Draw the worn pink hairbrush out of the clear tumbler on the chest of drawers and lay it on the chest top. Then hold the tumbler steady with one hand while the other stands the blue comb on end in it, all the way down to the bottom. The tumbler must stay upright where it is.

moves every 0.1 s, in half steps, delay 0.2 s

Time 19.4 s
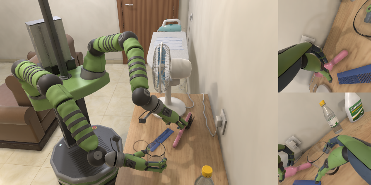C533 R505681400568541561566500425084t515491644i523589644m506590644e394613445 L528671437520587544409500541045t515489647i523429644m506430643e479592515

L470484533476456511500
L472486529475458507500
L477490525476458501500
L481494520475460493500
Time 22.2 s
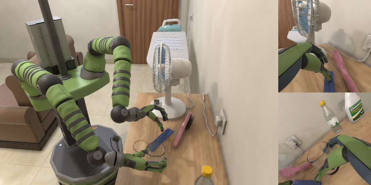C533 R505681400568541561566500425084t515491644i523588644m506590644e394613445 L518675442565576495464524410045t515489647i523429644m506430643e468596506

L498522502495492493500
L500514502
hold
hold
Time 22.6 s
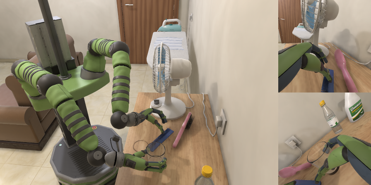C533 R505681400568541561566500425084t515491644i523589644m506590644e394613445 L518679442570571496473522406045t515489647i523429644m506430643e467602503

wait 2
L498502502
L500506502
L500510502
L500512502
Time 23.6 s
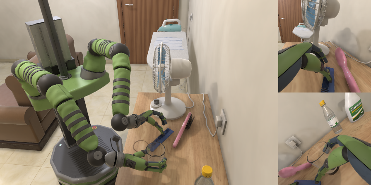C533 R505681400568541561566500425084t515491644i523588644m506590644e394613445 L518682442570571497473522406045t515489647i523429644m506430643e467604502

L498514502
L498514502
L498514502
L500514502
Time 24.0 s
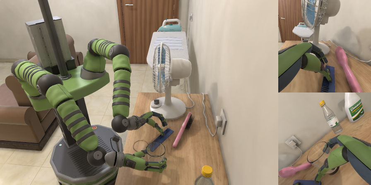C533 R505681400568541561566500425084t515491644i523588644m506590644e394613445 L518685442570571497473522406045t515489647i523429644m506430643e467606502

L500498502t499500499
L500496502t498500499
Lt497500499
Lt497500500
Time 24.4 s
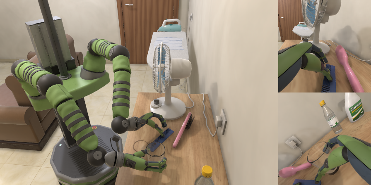C533 R505681400568541561566500425084t515491644i523589644m506590644e394613445 L518686442570571496473521406044t517489647i523429644m506430643e467607502

hold
Lt498502499
hold
hold
L498498504t499503499
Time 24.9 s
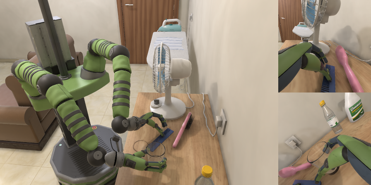C533 R505681400568541561566500425084t515491644i523588644m506590644e394613445 L518685442570571496473522406043t514488646i523429644m506430643e467606502

L497500506
L490500513
L483500520
L472500531t499503499
L463502540
L454500549t499504499e499460512
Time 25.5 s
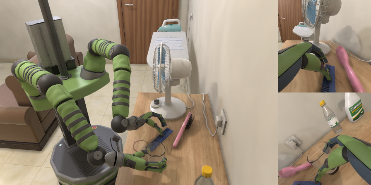C533 R505681400568541561566500425084t515491644i523588644m506590644e394613445 L517685443570571496473521406043t515488646i523429644m506430643e467605502

L449500554e489452511
L447500558e485450510
L444500560t498503499
Rt499510502 L446500560
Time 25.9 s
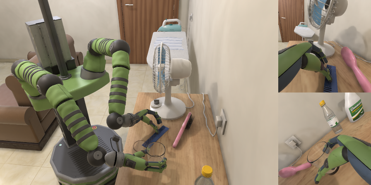C533 R505681400568541561566500425084t515491644i523588644m506590644e394613445 L511685450570571496473521406045t516489646i523429644m506430643e467599504

L445500558t497502499
L447500558
L445500558
L447500558t497501499
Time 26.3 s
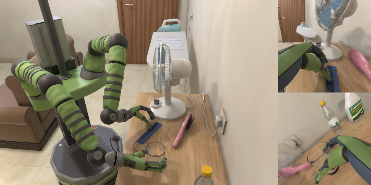C533 R505681400568541561566500425084t514490644i523588644m506590644e394613445 L502685458570571496473521406045t516490646i523429644m506430643e466592506

L444500560
Rt502510503 L444500560
L447498558t500501500
L449496552t501500500
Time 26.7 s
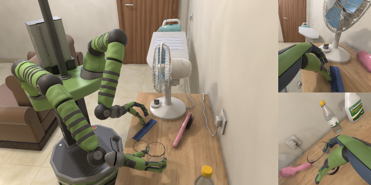C533 R505681400568541561566500425084t514490643i523588644m506590644e394613445 L494686467570571496473521406044t514489646i523429644m506430643e465587508

L456496547
L465498536t501500500
L475500527t501500500
L486500516
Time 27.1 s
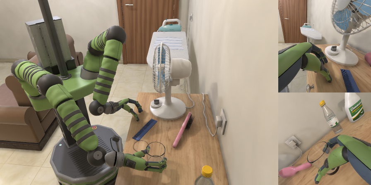C533 R505681400568541561566500425084t515491644i523589644m506590644e394613445 L486685475570571496473521406044t514489646i523429644m506430643e464583509

L493498509
hold
hold
hold
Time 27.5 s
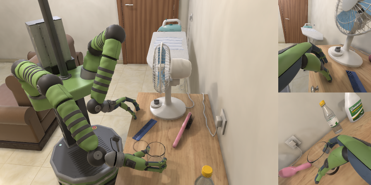C533 R505681400568541561566500425084t515491644i523589644m506590644e394613445 L483686478570571496473522406044t515489646i523429644m506430643e463582510

L500490502500502500500t500506499i501495500m500494500
L500480502500506500500t500507499i501493500m500493500
L500470500502512502500
L498464498504520502500
L499464496505530505500e505468525
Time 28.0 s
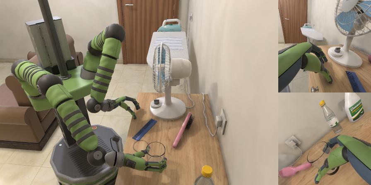C533 R505681400568541561566500425084t515491644i523589644m506590644e394613445 L483684478570571496472522406054t515493646i523424644m506424644e463581510

L499466496507538505500
L501472494509546505500
L503476494509548505500
L503480492509550505500
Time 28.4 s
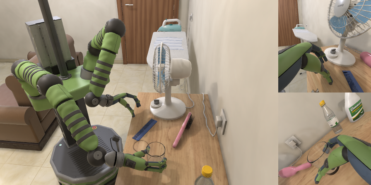C533 R505681400568541561566500425084t515491644i523589644m506590644e394613445 L483679477567573487457523413057t515495646i524422644m506423644e463576514

L503482492509552505500
L505482493509552505500
L505482493511552507500
L505482493511552507500
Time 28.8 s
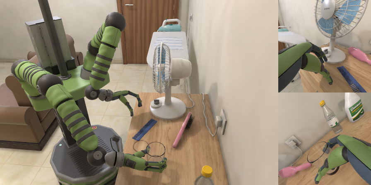C533 R505681400568541561566500425084t515491644i523589644m506590644e394613445 L483676475559576474435526429057t515495646i524422644m506423644e464570519

L503480492509552507500
L503480492509552505500
L503480490509552505500
L505482491509552505500
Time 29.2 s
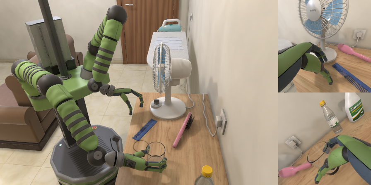C533 R505681400568541561566500425084t515491644i523589644m506590644e394613445 L483674473547580463417527451057t515495646i524422644m506423644e466563527

L505482489509552507500e526468566
L506484487509552507500e526472568
L508486481509552507500
L513492475509552507500
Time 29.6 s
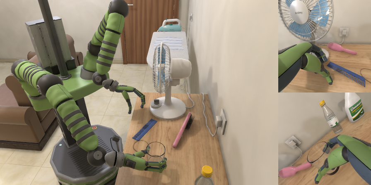C533 R505681400568541561566500425084t515491644i523589644m506590644e394613445 L483672470533583456406526477057t515495646i524422644m506423644e468557536

L516498470509552507500
L519502464507552507500
L521506458507554507500
L523506457507554507500
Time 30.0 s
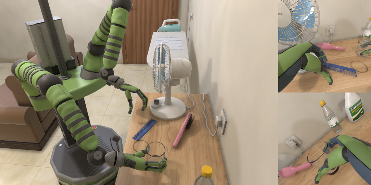C533 R505681400568541561566500425084t515491644i523589644m506590644e394613445 L485671465515587454403522509057t515495646i524422644m506423644e473554547

L524508455507552507500
L524508455507552509500
L522508452507552509500
L524508453507552509500
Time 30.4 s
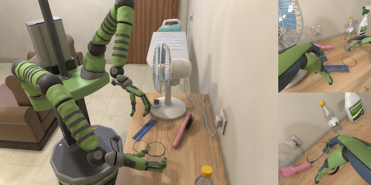C533 R505681400568541561566500425084t515491644i523589644m506590644e394613445 L487673459501589455408518533057t515495646i524422644m506423644e476554552

L522510452507552509500
L522514454507548507500
L519520460505544507500
L516526470503536504500
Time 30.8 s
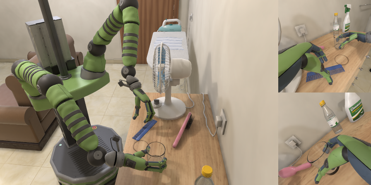C533 R505681400568541561566500425084t515491644i523589644m506590644e394613445 L490674452485591461420512558057t515495646i524422644m506423644e481556554

L511530477501526504500
L506530487502516502500
L501526492
L498516498
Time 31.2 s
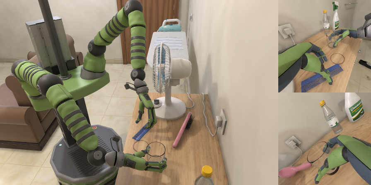C533 R505681400568541561566500425084t515491644i523589644m506590644e394613445 L492679447475591467432508573057t515495646i524422644m506423644e487562553

hold
hold
hold
hold
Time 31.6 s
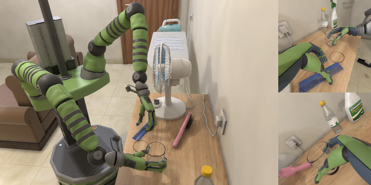C533 R505681400568541561566500425084t515491644i523589644m506590644e394613445 L492682447474591468434507574057t515495646i524422644m506423644e489566552

hold
hold
L496498500
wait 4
L498502502
L500506502
L500510502
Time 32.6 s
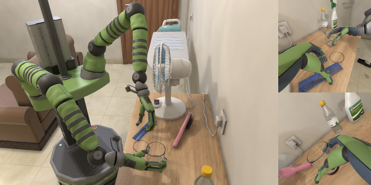C533 R505681400568541561566500425084t515491644i523589644m506590644e394613445 L492682446474591468434507574057t515495646i524422644m506423644e489566552

L500512502
L498512502
L498514502
L498514502
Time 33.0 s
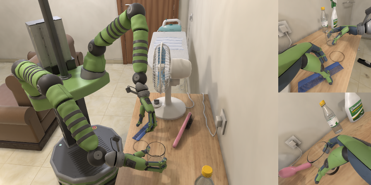C533 R505681400568541561566500425084t515491644i523589644m506590644e394613445 L492683447474591468434507574057t515495646i524422644m506423644e490567552

L498514502
L498514502
L498514502
L498514502
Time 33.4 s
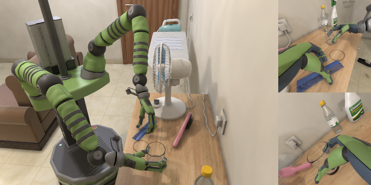C533 R505681400568541561566500425084t515491644i523589644m506590644e394613445 L492686447474591468434507574057t515495646i524422644m506423644e491569551

L498514500
L498510500
L498496502
Lt499501500
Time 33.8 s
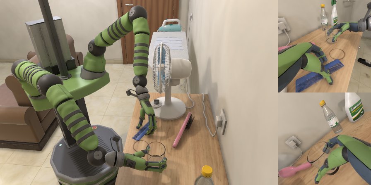C533 R505681400568541561566500425084t515491644i523589644m506590644e394613445 L492688447474591468434507574058t515495646i524422644m506423644e492570551

hold
hold
hold
hold
L498500500t500496500i500505500m500504500
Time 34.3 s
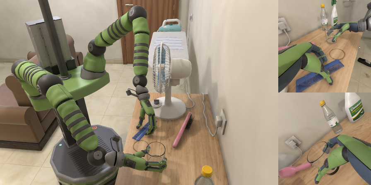C533 R505681400568541561566500425084t515491644i523589644m506590644e394613445 L492687447474591468434507574058t515496646i524422644m506423643e492570551

L498502500t500490501i500510500m500510500
L498504500t500488501i500512500m500511500
Lt500496501i499502500m500501500
L498504502t499492501i499504499m500501500
Lt499490501i499505498m500502499
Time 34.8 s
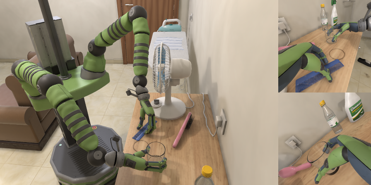C533 R505681400568541561566500425084t515491644i523589644m506590644e394613445 L492687447474591468434507574040t516488646i524433644m506433643e492570550

hold
hold
L498504500498498500500t499493500i500502500m500502500
L498504500498494500500t499495501i500500501
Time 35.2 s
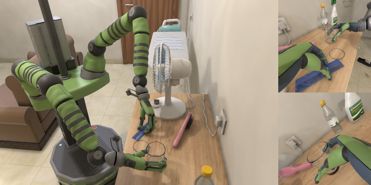C533 R505681400568541561566500425084t515491644i523589644m506590644e394613445 L492688447474591468434507574033t516484647i522437642m506434643e492570550

L494504501498486500500t499495500
L490504503500478498500i500501500m500503500
L485504504500468498500i500501500
L481504504500460498500t500495501i500502500
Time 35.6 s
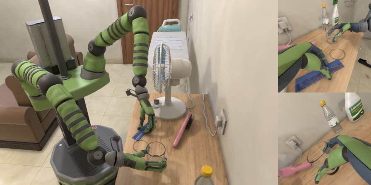C533 R505681400568541561566500425084t515491644i523589644m506590644e394613445 L492687447475591467431507572032t516483647i522438643m506434643e492570550

L479506506500456500500m499504499
L477506505500452500500t501497500i501500500
L477506507500452500500t502499500i500499500
L477506507500452500500i500498500
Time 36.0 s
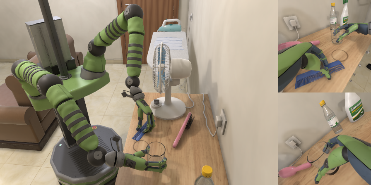C533 R505681400568541561566500425084t515491644i523589644m506590644e394613445 L490687447482591462418508557030t515481647i522440643m506433644e487567546

L479506507502452500500m500503500
L479506507502450500500t500499500
L479506507502450500500i500499501
L479506507502450500500
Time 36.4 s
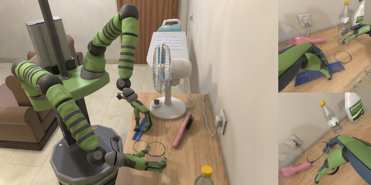C533 R505681400568541561566500425084t515491644i523589644m506590644e394613445 L488687447492591459407508535032t516482647i523438643m506434643e481565540

L479506506502452500500t500499500e471514454
L479506506502452500500m499503500
L477506505500452500500
L477506505500450500500
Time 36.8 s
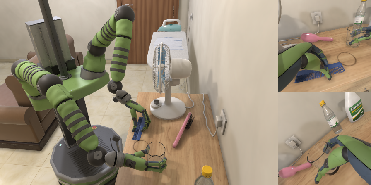C533 R505681400568541561566500425084t515491644i523589644m506590644e394613445 L486687448504591458401508507033t515483647i523437644m507433644e475566532

L477506505500450500500
L479506506502450502500t500499500
L479506506502450502500m500503500
L479506506502452502500
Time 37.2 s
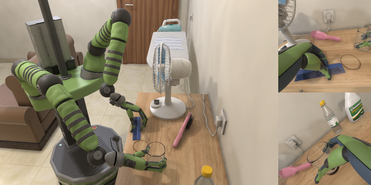C533 R505681400568541561566500425084t515491644i523589644m506590644e394613445 L483687448514591460401508485033t515483647i523437644m506433644e471567527

L479506504502456500500t500499500
L481506504500460500500
L485506504500468500500
L490506503500476502500
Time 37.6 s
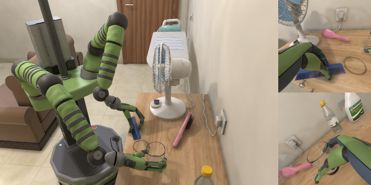C533 R505681400568541561566500425084t515491644i523589644m506590644e394613445 L481687449523591465409508459033t515483646i523437644m507433644e466571520

hold
hold
hold
hold
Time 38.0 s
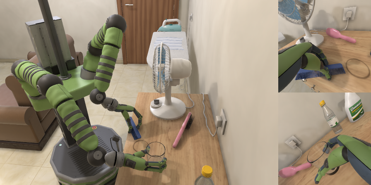C533 R505681400568541561566500425084t515491644i523589644m506590644e394613445 L480687449526591468413508451033t515483646i523437644m507433644e465572518

L498508504500498500500
L498508504500496500500
L500508504500492500500
L500508502500486502500
L502508502500478502500
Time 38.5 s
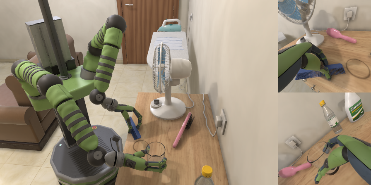C533 R505681400568541561566500425084t515491644i523589644m506590644e394613445 L480687449527591468414508450033t515483646i523437644m507433644e464573517

L503508504500472502500
L503508504500464502500
L505508505500460500500
L505508505500458500500t501495500i500501499
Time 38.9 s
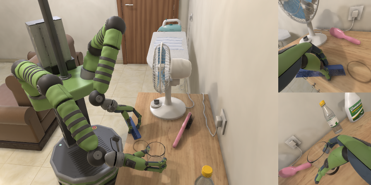C533 R505681400568541561566500425084t515491644i523589644m506590644e394613445 L480687449530591471421507439034t514484646i523437644m507433644e464575515

L505508505500458500500t502494501i500502499m499504499
L505508505500460500500t502493501
L506508503500464502500
L506508503500470502500t501493501i500501500
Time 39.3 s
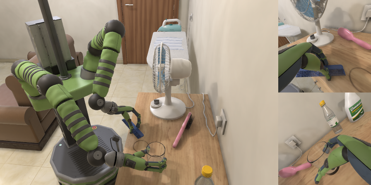C533 R505681400568541561566500425084t515491644i523589644m506590644e394613445 L481687450535591478434507426033t514484646i523438643m507433644e463577513

L504508502500478502500t501492501
L503508504500486500500
hold
Lt502493501
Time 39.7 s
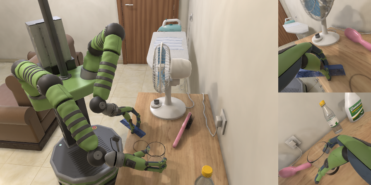C533 R505681400568541561566500425084t515491644i523589644m506590644e394613445 L482687450538591483446507416033t513484646i523439643m507433644e463581510

hold
Lt502494501
hold
L500498502500500500500
hold
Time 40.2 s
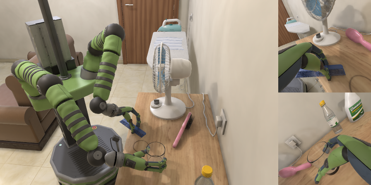C533 R505681400568541561566500425084t515491644i523589644m506590644e394613445 L482687450538591483447507416033t514484646i523439643m507433644e462581510

hold
hold
L500498502500500500500
hold
